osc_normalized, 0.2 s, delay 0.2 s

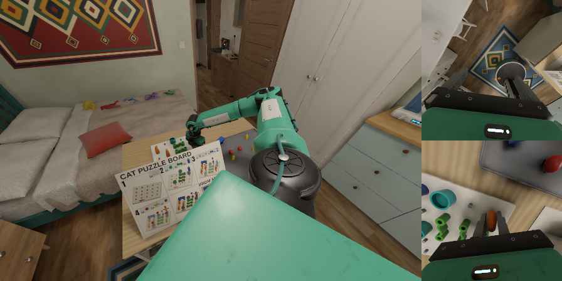R 517 -508 51, 1 1 -100, -100 1 -1, 23. L 519 460 447, 0 0 -100, 0 -100 0, 110. Base. Head -55 43. Camera 102 -68 695, 42 -60 -68, -82 -57 0

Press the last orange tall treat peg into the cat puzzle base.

[0.002, -0.004, -0.004, 0.000, 0.000, 0.000, 1.00, 0.000, 0.000, 0.000, 0.000, 0.000, 0.000, -1.00, 0.000, 0.000, 0.000, 0.000, 0.000]
